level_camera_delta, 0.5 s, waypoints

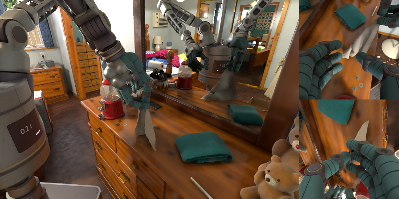R -32 306 651, 40 88 25, -76 47 -44, 0, tips 0 -11 232, 37 5 233, 0 16 237, -37 2 232. L -99 321 852, 62 67 -41, -55 0 -83, 38, tips 0 35 232, 37 -32 234, 0 -32 234, -37 -32 234. Camera 562, 0 42 91, 100 1 0

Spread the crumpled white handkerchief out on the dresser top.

R535420521490511519500t500510495i500500500m500488496r500500500 L500500500500500500501t500501500i500500500m500500500r500500500
